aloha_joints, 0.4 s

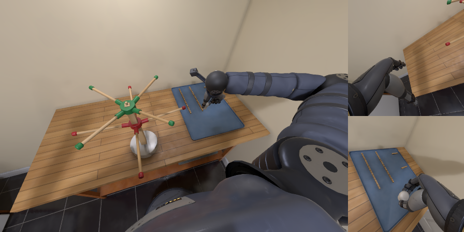R joints 86 76 -92 132 54 -97 124, 435 -362 196, 11 14 -98, 39 -92 -8, 24, tips 16 25 125, 21 65 126, 4 64 126, -10 40 66, -22 39 60. L joints 75 105 -51 127 93 -73 26, 380 419 355, 0 0 -100, -100 0 0, 96, tips 15 12 123, 21 -106 124, 4 -106 125, -13 -107 122, -28 -104 102. Torso joints 723. Base. Camera 119 -32 628, 56 -26 -78, -42 -91 0
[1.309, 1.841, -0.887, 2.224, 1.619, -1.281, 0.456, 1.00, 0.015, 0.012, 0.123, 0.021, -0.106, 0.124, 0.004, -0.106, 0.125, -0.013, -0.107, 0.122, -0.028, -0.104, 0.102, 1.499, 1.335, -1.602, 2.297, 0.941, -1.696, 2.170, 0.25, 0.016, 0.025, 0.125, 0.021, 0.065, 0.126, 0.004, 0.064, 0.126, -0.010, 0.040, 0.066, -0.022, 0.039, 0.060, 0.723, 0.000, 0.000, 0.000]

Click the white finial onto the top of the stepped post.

[1.309, 1.843, -0.887, 2.224, 1.620, -1.280, 0.455, 1.00, 0.015, 0.012, 0.123, 0.021, -0.106, 0.124, 0.004, -0.106, 0.125, -0.013, -0.107, 0.122, -0.028, -0.104, 0.102, 1.639, 1.197, -1.514, 2.307, 1.111, -1.693, 1.988, 0.10, 0.016, 0.041, 0.122, 0.020, 0.056, 0.124, 0.004, 0.057, 0.123, -0.010, 0.040, 0.066, -0.021, 0.039, 0.059, 0.723, 0.000, 0.000, 0.000]
